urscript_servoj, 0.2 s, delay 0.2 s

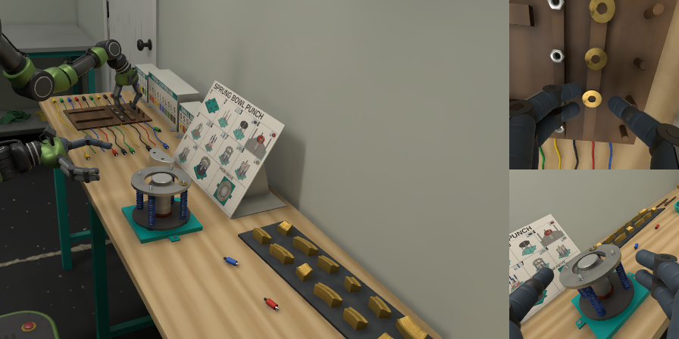R joints -59 -51 134 -106 -55 -148, 343 -223 187, 85 -53 -7, -52 -79 -32, 86, tips 0 -52 146, 12 51 146, -12 51 147. L joints 31 30 75 19 -70 151, 630 515 44, -1 0 -100, 100 5 -1, 28, tips 0 23 145, 12 -22 147, -12 -22 147. Torso joints 638. Base. Camera 64 -1441 783, 46 77 -44, 87 -48 9
servoj([-1.0276, -0.8850, 2.3470, -1.8461, -0.9586, -2.5912]) # right
rq_move(82) # right
set_thumb([0.000, -0.052, 0.146]) # right
set_index([0.012, 0.051, 0.146]) # right
set_middle([-0.012, 0.051, 0.147]) # right
servoj([0.5448, 0.5304, 1.3067, 0.3260, -1.2298, 2.6379]) # left
rq_move(198) # left
set_thumb([0.000, 0.023, 0.145]) # left
set_index([0.012, -0.022, 0.147]) # left
set_middle([-0.012, -0.022, 0.147]) # left
set_torso([0.638])
set_base([0.000, 0.000, 0.0000])

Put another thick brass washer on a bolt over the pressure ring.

rq_move(81) # right
set_middle([-0.012, 0.051, 0.146]) # right
servoj([0.5350, 0.5078, 1.2802, 0.3263, -1.1809, 2.6307]) # left
rq_move(199) # left
set_thumb([0.000, 0.023, 0.146]) # left
set_middle([-0.012, -0.022, 0.146]) # left
set_base([0.000, 0.000, 0.0001])
